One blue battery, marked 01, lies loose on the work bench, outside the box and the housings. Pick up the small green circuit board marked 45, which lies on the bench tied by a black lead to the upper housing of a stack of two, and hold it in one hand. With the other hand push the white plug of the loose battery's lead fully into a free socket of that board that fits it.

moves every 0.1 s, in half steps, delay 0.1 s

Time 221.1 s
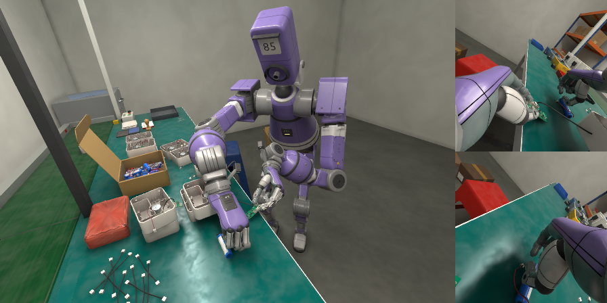C527 R494613346489598486547493412003t518533607i518560608m506543574r490540566e475575445 L512612383427537443438499579007t516458624i515424626m505446623r490460566e594636438

R500500502496538494500
R500500500496538494500
R500500502495538492500
R500500502495536492500
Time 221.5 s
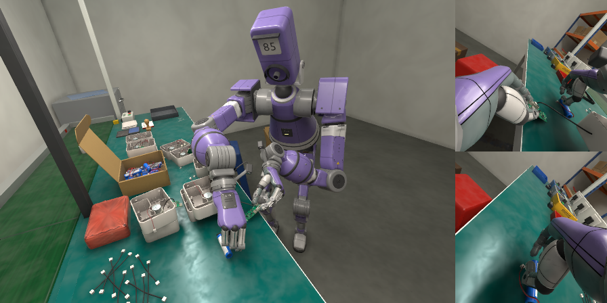C527 R494613346489598486521488403003t518533607i518560608m506543574r490540566e472575447 L512612383427537443438499579007t516458624i515424626m505446623r490460566e594636438

R500500502498536494500
R502500500498538494500
R500500500496538494500e509494491
R500500502496538494500
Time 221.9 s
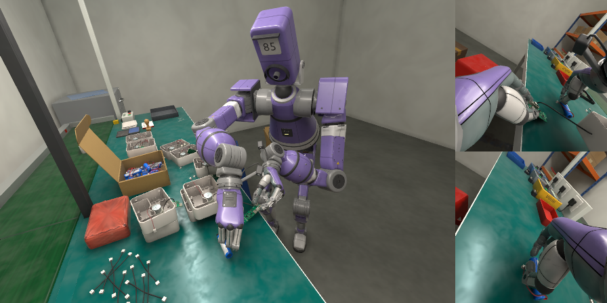C527 R494613346491599486494485401003t518533607i518560608m506543574r490540566e472576447 L512612383427537443438499579007t516458624i515424626m505446623r490460566e594636438

R500498502496538494500
R502500502498538494500
R500500500498538494500
R500500500496534494500
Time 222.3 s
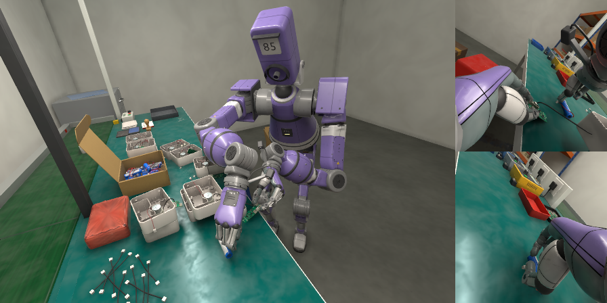C527 R494613347491599485466483408003t518533607i518560608m506543574r490540566e475575445 L512612383427537443438499579007t516458624i515424626m505446623r490460566e594636438

R500500502498522496500
hold
R500500500
hold
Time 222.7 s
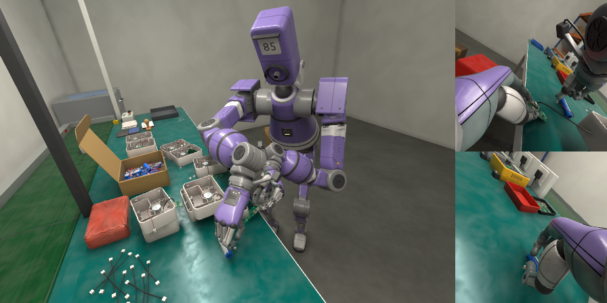C527 R494613347492599485450483415003t518533607i518560608m506543574r490540566e478576444 L512612383427537443438499579007t516458624i515424626m505446623r490460566e594636438

R500500500500496502500
R500500500502484504500
R500500498504472506500
R500500498506464506500
